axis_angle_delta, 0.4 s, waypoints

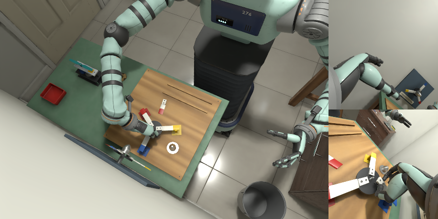R 594 -120 48, 0 0 -100, -3 100 0, 6, tips 15 26 90, 15 50 91, 6 37 56. L 474 284 178, 48 -87 11, -86 -49 -12, 81, tips 13 10 103, 18 -89 104, 3 -89 105. Base. Camera 722 124 867, -27 -27 -92, -48 87 -11

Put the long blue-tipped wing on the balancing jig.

right position: 0.1 -0.1 -0.7; rotation: -0.21 -0.97 -0.12 7.4; gripper: 0.2; thumb: 0.0 0.2 -0.1; index: 0.0 -0.2 -0.1; middle: 0.0 0.0 0.0
base: 0.0 0.0 0.0
